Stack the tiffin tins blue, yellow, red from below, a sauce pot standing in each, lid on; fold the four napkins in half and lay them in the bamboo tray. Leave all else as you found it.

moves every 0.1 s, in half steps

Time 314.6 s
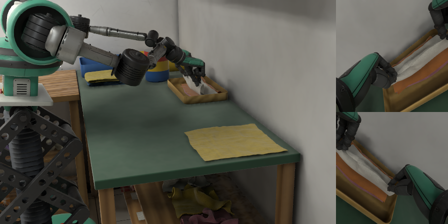C519 R531623694523597510589475539000t514541626i518552626m506545563r490543556l478542551e474584597 L520624739525597503404526488000t514463623i521455624m504451625r487453622l472451609e402568743

R482520494497500505500 L483518496499500504500
R482520494497500505500 L482520494497500505500
R483520496498500506500 L482520494497500505500
R483520496 L483520496498500506500
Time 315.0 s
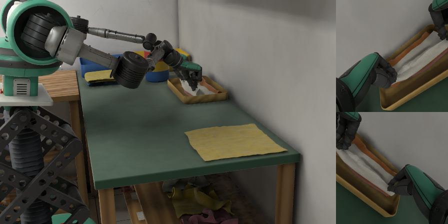C519 R527627693519598508589479540000t514541626i518552626m506545563r490543556l478542551e473586596 L516628738522598501403522487000t514463623i521455624m504451625r487453622l472451609e400569744

R483520496499500504500 L485518497
R486518495498500506500e502502494 L485518497499500504500
R488514496498500506500 L488514496499500504500
R491510499 L491512496499500504500
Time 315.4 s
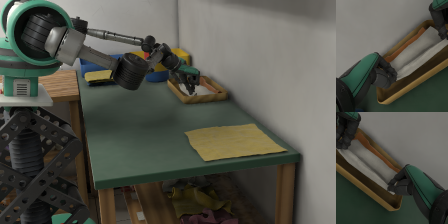C519 R524631692516598507590483540000t514541626i518552626m506545563r490543556l478542551e473587595 L514632737519598501403519487000t514463623i521455624m504451625r487453622l472451609e399570744

R493508500 L494508498e502494501
L496504499499500502500
R498500499
hold
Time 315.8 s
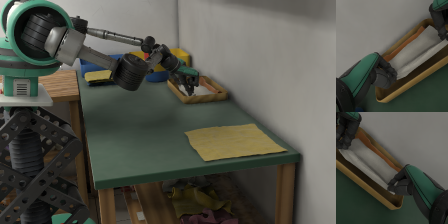C519 R524631692516599507590483540000t514541626i518552626m506545563r490543556l478542551e473587595 L513633737518598500402518487000t514463623i521455624m504451625r487453622l472451609e399569745

hold
R499498502t502515495 L500498500
R497496500500500503500t502508497i500493497m500500502r500499502l500499501 L498496499t501498499i500498500m500497500r500495500l499496501
R497494500t501496499i498505500m500500506r500499504l501499503 L498494499t501505501i500487502m500489501r499486501l499489501
R498494499t501488499i496516501m500497509r500496507l501498507 Lt501509501i501480502m500485500r500484501l500483500
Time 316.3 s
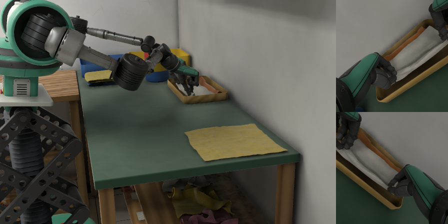C519 R523631692514599507590484540000t513537625i517552626m506544567r490542559l478541553e473587595 L513632737518598500402518487004t515465623i521448625m504444625r487444622l471444610e399569745

R498494499t502488498i497517499m500499508r500498508l500499505 L498494499502502501500t501510501i500486500m500487500r501490499l500486500
R498494499m500500506l500499502 L497494500t500506501i500489500m500492500r501492499l501493499
Rt500495500i500505499m500500502l500500502 L497494500r500495499l501495499
R497496500i500501500m500500501 L498496499
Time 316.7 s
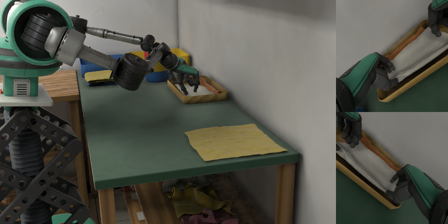C519 R523630692514599507590484540014t515526624i515568625m506543574r490540565l478540557e473587595 L512631737517598501402517488024t515473624i521434625m504434625r487434621l472432609e398569745

R497494500r500500501 L498496499501500498500r500498500
R499492502t500499500i500501500l500500501 L500494500t500501500i500499500m500498500r500498500l500498500
R500484500i500501500 L497484500
R498472499t500498500i500502500 L498470499t500502500i500498500m500498500r500498500l500498500
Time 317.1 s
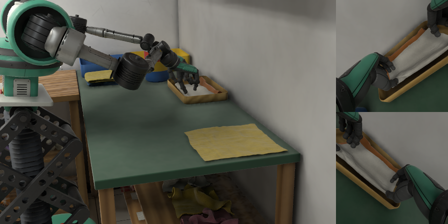C519 R523628692515599507590484540015t515526625i515568625m506543574r490540566l478540559e473586595 L512629737518598501402518488026t515474625i521432625m504432625r487432621l472430609e398568745

R499460492t500497500i500503500 L496458492t500503500i500497500m500497500r500497500l500497500
R501454481500498500500l501499501 L497452480499498502500m500498500r500498500
R507460466500496503500t501496500i500504500 L497456466t500505500i500496500m500496500r500496500l500496500
R511468454i500502500 L498464454499496504500t500502500i500498500m500498500r500498500l500498500
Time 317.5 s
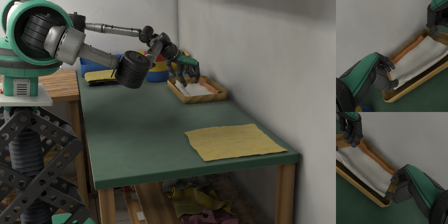C519 R524619687514599508590484541021t515522625i515572625m506543574r490540566l479539560e475584591 L511620732517598501402517487034t515478625i521429625m504429625r487428621l472426609e397566746

R515476444500496503500t500495500i500505500e511488446 L499470446499496504500t500505500i500495500m500495500r500495500l500495500
R516480443499494502500t500498500i500502500e510486444 L502474442499494504500t500502500i500498500m500498500r500498500l500498500
R519484442499494504500t500495500i500505500 L502484438499494504500t500506500i500494500m500494500r500494500l500494500
R522490442499492504500t500498500i500502500 L504492439499492504500t500502500i500499500m500498500r500499500l500499500
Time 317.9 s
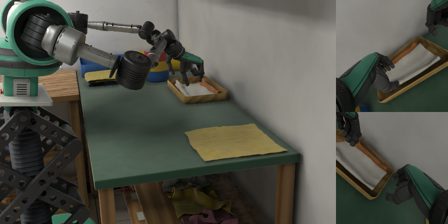C519 R527616676511599508588486545027t515518625i515576625m506543574r490540566l479539560e477582580 L512616720514599501403514482043t515482625i521424626m504424625r487423621l472421609e400564745

R524496441498490503500t500496500i500504500 L508496437499492502500t500505500i500496500m500496500r500496500l500496500e532498483
R524500441499490502500t500497500 L511498436499490502500
R523502443500492503500 L509500435499490502500
R525502444499490504500 L509502435499490504500
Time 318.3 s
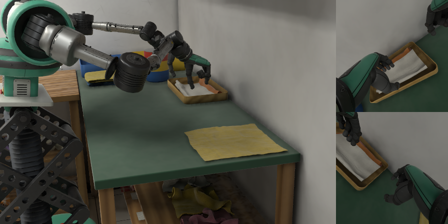C519 R532616664509599508585488551032t515515625i515579625m506543574r490540566l479539560e477581569 L514616707513599501404513475049t514485625i521421626m504421625r487421621l472419609e407565741

R525502444498490503500 L508502437499490504500
R526500442499490502500 L511502436498490503500
R525502444500490503500e494484457 L510502438499490502500
R528502446500490503500 L510504438499490502500
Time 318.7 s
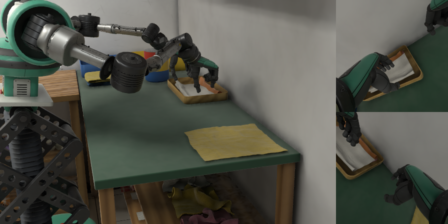C519 R537616652506599508581490557032t515514625i515579625m506543574r490540566l479539560e475579559 L516616694510599502406510468049t514486625i521421626m504421625r487421621l472419609e415566734

R531506453499488502500 L510506444499488502500e537500462
R532510462499486502500 L510510451499486502500
R529512474499486502500 L509510460499486502500
R527510480499488502500 L506512467499488502500
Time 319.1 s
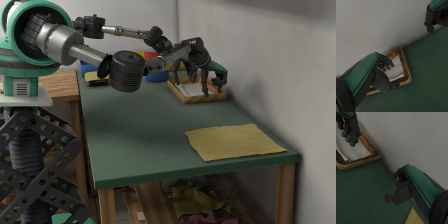C519 R543619645505600507576492565032t515514625i515579625m506543574r490540566l479539560e474577556 L518619685509600501409509459049t514486625i521421626m504421625r487421621l472419609e422567727

R519508487499490502500 L506508477499490502500
R514506490499492502500 L503506485499492502500
L501504491
hold
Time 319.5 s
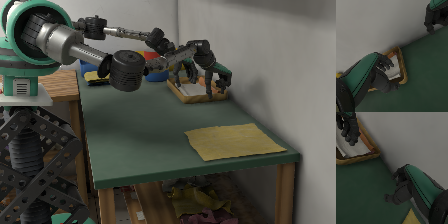C519 R546620643503600507573493568032t515514625i515579625m506543574r490540566l479539560e475577556 L519620682508600501411508455049t514486625i521421626m504421625r487421621l472419609e425568723

R500498500
hold
B500499499
B500496491
B499491476
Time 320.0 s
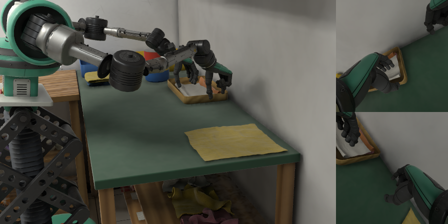C519 R546620641503600507573493568032t515514625i515579625m506543574r490540566l479539560e475577555 L519620681508600501411508456049t514486625i521421626m504421625r487421621l472419609e425568722

B498484459
B498478445
B498474436
B497472430
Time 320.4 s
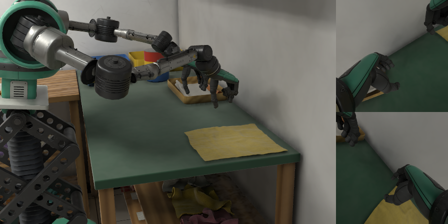C519 R549620608504600506582493556032t515514625i515579625m506543574r490540566l479539560e466577534 L528620651508600500405508469049t514486625i521421626m504421625r487421621l472419609e441568706

B497472430
B497474434
B497478443
R498498503 B498483456
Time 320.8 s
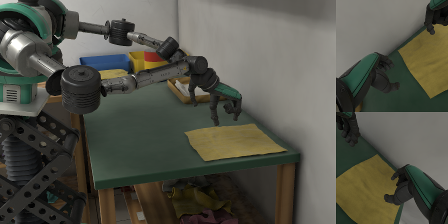C519 R546620565505600506592493540032t515514625i515579625m506543574r490540566l479539560e449577508 L533620611508600499401508488049t514486625i521421626m504421625r487421621l472419609e458568681

B499489473
L500498507500500500500
L501500506
hold
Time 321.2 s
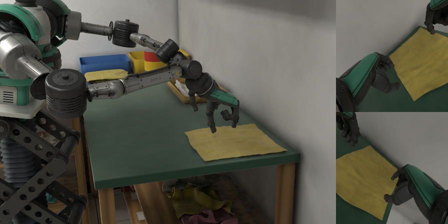C519 R544620555506600505593493535032t515514625i515579625m506543574r490540566l479539560e445577502 L533620601508600499401508492049t514486625i521421626m504421625r487421621l472419609e462568674

hold
hold
R505504496 L505504496
R511508498499500502500 L511508498499500502500
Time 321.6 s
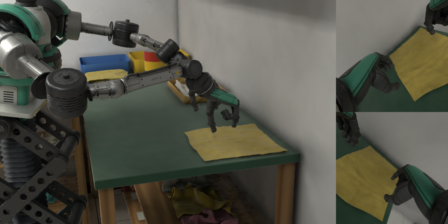C519 R544620555506600505593493535032t515514625i515579625m506543574r490540566l479539560e445577502 L533620601508600499401508492049t514486625i521421626m504421625r487421621l472419609e462568674

R518514498 L518516498
R522518496499502504500 L525520496499500504500
R525520493 L526522494
R525520493499500504500 L527520492499502504500
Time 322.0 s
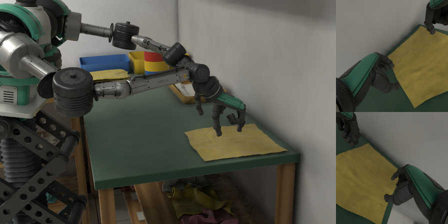C519 R548623554503600505594496535032t515514625i515579625m506543574r490540566l479539560e448578506 L538624600505600498400505492049t514486625i521421626m504421625r487421621l472419609e462569670

R525520493 L526520494
R523520495499502502500 L526520494498500503500
R523518495499502502500 L526522494
R523520495498502503500 L526522494499500502500
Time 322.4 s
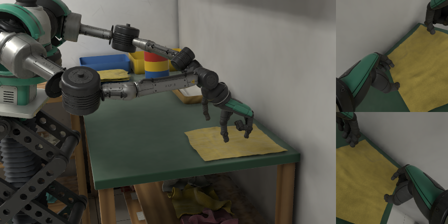C519 R553628553501600504594498534032t515514625i515579625m506543574r490540566l479539560e452578511 L543629599502600497400502493049t514486625i521421626m504421625r487421621l472419609e462571664

R521522495 L521524495499502502500
R515526496499500502500 L515524496499500502500
R507524497 L508524499
R503522500 L503522500500500500500
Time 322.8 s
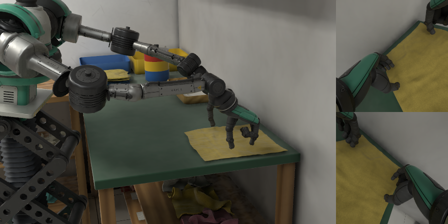C519 R557633552499600503594500534032t515514625i515579625m506543574r490540566l479539560e454579516 L547634598501600496400501493049t514486625i521421626m504421625r487421621l472419609e462573659

R500518500 L502520501
R500514500 L500514500
hold
hold
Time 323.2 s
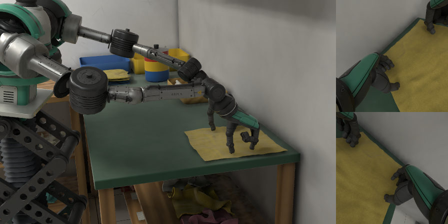C519 R557636552499600503594500534032t515514625i515579625m506543574r490540566l479539560e454580517 L547637598501600497400501493049t514486625i521421626m504421625r487421621l472419609e462574658

hold
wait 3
R499498502 L500498503
hold
hold
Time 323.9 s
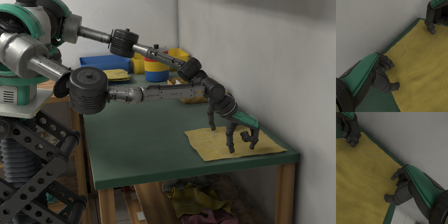C519 R557636552499600503594500534032t515514625i515579625m506543574r490540566l479539560e454580517 L547637599501600497400501493049t514486625i521421626m504421625r487421621l472419609e462574658

R500500500
hold
L500502500
R499502502 L500504500
R499506502 L498506499
R500508500 L498506499
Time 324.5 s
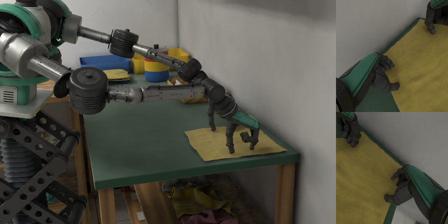C519 R557636552499600503594500534032t515514625i515579625m506543574r490540566l479539560e454580517 L547637599501600497400501493049t514486625i521421626m504421625r487421621l472419609e461574658

R500506500 L500506500
R499506502 L500506500
R499506502 L500506500
R500508500 L500508500t501500500
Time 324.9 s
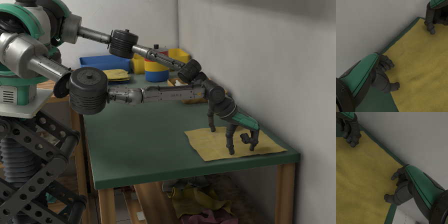C519 R557637552499600503594500534032t515514624i515579625m506543574r490540566l479539560e454581518 L547638598501600497400501494049t514486624i521421626m504421625r487421621l472419609e461575657

L500510500m501499501
hold
L500508500
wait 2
Ri499501500
Rt501500500 Lm500498501
R500508500t501506500i500495500 Lt501495500i500505500m500505500r500505500l501506500
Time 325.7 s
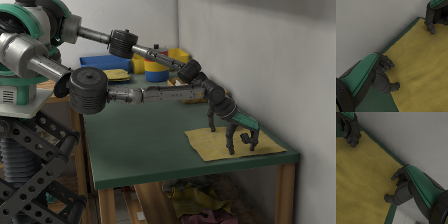C519 R557637552499600503594500534032t514514624i515579625m506543574r490540566l479539560e454581518 L547638599501600497400501493049t515486624i521421626m504421625r487421621l472419609e461575657

Lt500495500
Rt501505500 Li500505500r500505500
Rt500505500i500495500 Lt500495500i500506500m500505500r500505500l500505500
Rt500505500i500495500 Lt501495500i500506500m500505500r500505500l500505500
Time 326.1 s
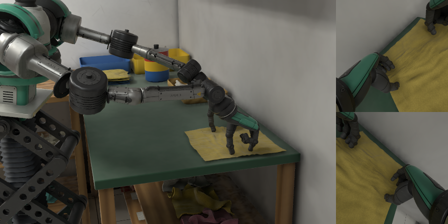C519 R556637552499600503594500534028t515516625i515575625m506543574r490540566l479539560e454581518 L547638598501600497400501494042t514484625i521429626m504426625r487428621l473426609e461575657

Ri500495500 Lt501495500i500506500m500505500r500505500l500505500
Rt500506500i500495500 Lt501494500i500506500m500505500r500505500l500505500
Ri500494500 Lt501494500i500506500m500505500r500505500l500505500
Rt500506500i500494500 Lt501493500i500506500m500505500r500505500l500505500
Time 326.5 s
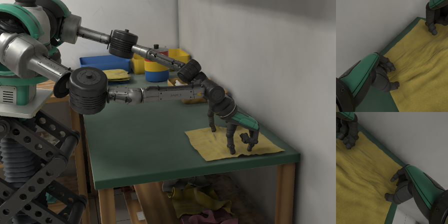C519 R556637552499600503594499534024t514518625i515571626m506543574r490540566l479539560e454581518 L547638598501600496400501494034t514483625i521436626m504431625r487434621l473433609e461575657

Rt500507500i500493500 Lt501492500i500506500m500505500r500505500l500505500
Ri501493500 Lt501497500i500506500m500505500r500505500l500505500
Rt501507499i501492499 Li500506500m500505500r500505500l500505500
R501510498500500503500t501508499i501492499 Lt501498499i500506500m500505500r500505500l500505500
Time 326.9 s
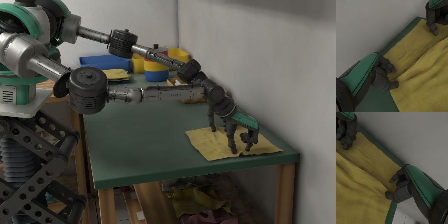C519 R557637552500600503594499534016t515523625i515565626m506543574r490540566l479539560e454581518 L547638598501600496400501494027t514482625i521443626m504437625r487440622l472439609e461575657

Ri501492499 Li500506500m500505500r500505500l500505500
Li500507499m500505500r500505500l500505500
Rt500504500i500499500 Li500507499m500505500r500505500l500505500
Lt500495500i499502499m500501500r500506500l500505500
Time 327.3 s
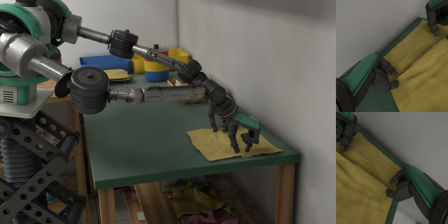C519 R557637552499600504594499534008t515530624i516562626m506543574r490540566l479539560e455581518 L547638598502600496400501494019t515480624i521451625m504442625r487446622l472445609e461575657

Rt500503500 Lt501490499i499503499m500501499l500504500
Rt500504500 Lt501486498i499504498m500502499r500504500l500503500
Rt500504500 Lt501486497i500505498
R498510499t500504500 Lt501489498i500504499m500503500r500502500l500502500
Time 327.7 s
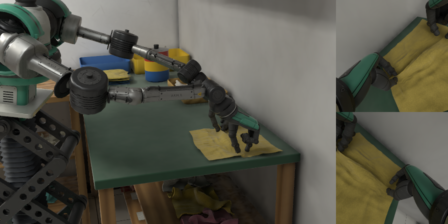C519 R557637552499600504594499534004t515534624i515563626m506543574r490540566l479539560e454581518 L547638598501600496400501494005t515469623i521454624m504443624r487451622l472449609e461575657

Rt500504500 Lr500502500l500502500
Rt500504500 L499508502i499504499m500502500
Rt500504500 Lt501494499i499505498m500503500
Rt500504500 Lt501493499m500504500
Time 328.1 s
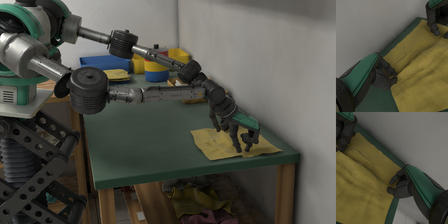C519 R557637552499600504594499534000t515538625i515563626m506543574r490540566l479539560e454581518 L547638598502600496400501494003t515468623i520454624m504445624r487453622l472451609e461575657

Rt500505500 Lm500503500
Rt500505500 L499510502
Rt500506500 Lt501493498m500502500
Rt500507499
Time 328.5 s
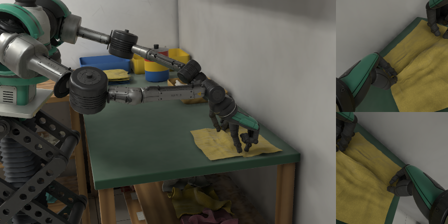C519 R556637552499600504594500534000t515541625i516562626m506543574r490540566l479539560e454581518 L547638598502600496400501494002t515468623i520453624m504447624r487453622l472451609e461575657

Rt500504498i500496499
Rt500508497i501492498m500500499r500500498l500501499
Rt501511495i502488496m500500497r500500497l501500497 Lm500501500
hold
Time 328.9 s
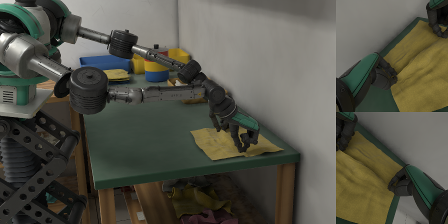C519 R556637552498600504594500534000t516545624i517555624m506543572r490540564l479539558e454581518 L547638598502600496400501494002t515468623i520454624m504448624r487453622l472451609e461575657

Ri501494498m500500497r500500497l501500497
Rm500500497r500500497l501500497
Rm500500497r500500497
Rm500500497r500500497l500500498 L500508503
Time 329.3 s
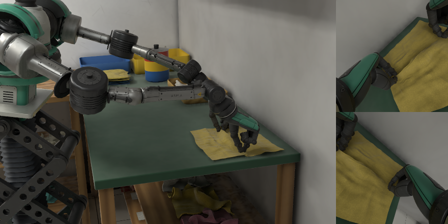C519 R556637552499600504594500534000t515545623i517555624m506544569r490540561l480539555e454581518 L547638598502600496400501494002t515468623i520454624m504448624r487453622l472451609e461575657

Rm500500497r500500497l500500498
Rm500500497l500500498 L500510503
Rm500500497r500501498l500501498
Rm500500497 Lt501492498
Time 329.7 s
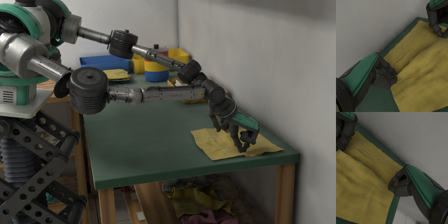C519 R556637552499600504594500534000t516545623i517555624m507544565r491540558l479540552e454581518 L547638598501600496400501494002t515468623i520454624m504448624r487453622l472451609e461575657

Rr499501499
Rm500501498r499501499l500501499
hold
Rr500501499l500501499
Rr500501499
Rl500501500 L500506503
R500504500r500502499
R500502500 L500502503
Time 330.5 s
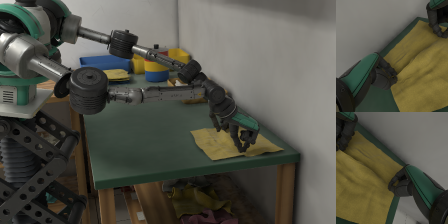C519 R556637552498600504594500534000t515545623i517555624m507545563r490543556l478542551e454581518 L547638598501600496400501494001t515468623i520454624m504449624r487453622l472451609e461575657

R502500501
R503498500 L500500503
R500496500 L500496500
R500494500 L500494500
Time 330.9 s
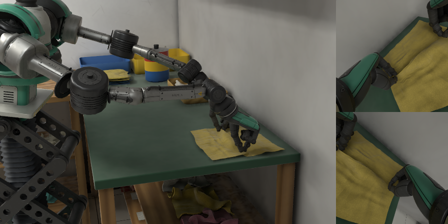C519 R557637552498600504594500534000t515545623i517556624m507545563r490543556l478542551e454581518 L547638598501600497400501493001t515468623i520454624m504449624r487453622l472451609e461575657

R500492500 L500492500
R500490500 L500490500
R500488500t500498501i500502501m500499511r500497510l501497509 L500488500
Rt500501501i500499501
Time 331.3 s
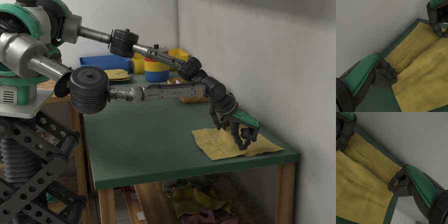C519 R557635552498600504594500534000t515544624i516557625m507543568r490541561l479540555e454580518 L547636598501600497400501493001t515468623i520454624m504449624r487453622l472451609e462574658

hold
Rt500501500i500496500l500500502
R500498500t500492500i499502500r500500501
R500492500t500486500i499507500
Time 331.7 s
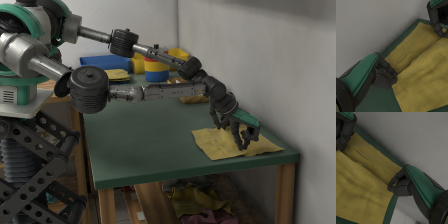C519 R557635552498600504594500534000t515540625i516557626m507544574r490540566l479539560e455580518 L547636598501600497400501493001t515468623i520454624m504449624r487453622l472451609e462574658

R500486500t500482500i499513500
R500486500t500481500i499517500 L500498500
R500490500t500482500i500517500
R503494502500498500500
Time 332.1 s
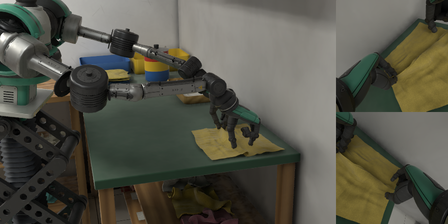C519 R557632552498600504594500534027t515518625i515576626m507544574r490540566l479539560e455579517 L547636598501600497400501493001t515468623i520454624m504449624r487453622l472451609e462574658

R505498503500496500500
hold
hold
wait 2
R500502500
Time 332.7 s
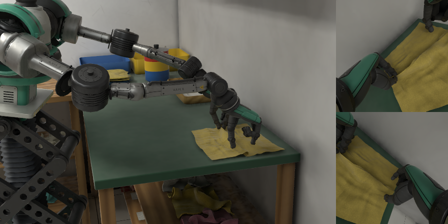C519 R558632552498600504593500536032t515514625i515579626m507544574r490540566l479539560e455579518 L547636598501600497400501493001t515468623i520454624m504449624r487453622l472451609e462574658

R500504500
R499508502
R499508502
R498510499
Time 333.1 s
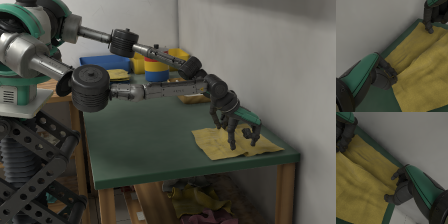C519 R558634553498600504593500536032t515514625i515579626m507544574r490540566l479539560e455579519 L547636598501600497400501493001t515468623i520454624m504449624r487453622l472451609e462574658

R498510499
R500510500
R500508500
hold
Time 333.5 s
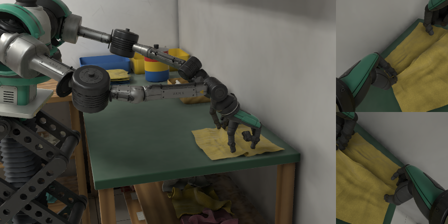C519 R558636553498600504593500536032t515514625i515579626m507544574r490540566l479539560e455580519 L547636598501600497400501493001t515468623i520454624m504449624r487453622l472451609e462574658

hold
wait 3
R500502500
R499504502
R499506502
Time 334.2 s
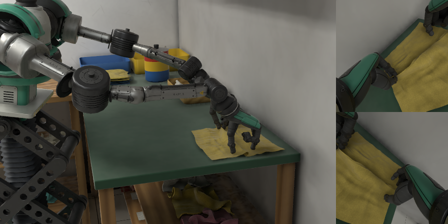C519 R557636553498600504593500536032t515514625i515579626m507544574r490540566l479539560e455580519 L547636598501600497400501493001t515468623i520454624m504449624r487453622l472451609e462574658

R499506502
R500506500
R500506500
hold
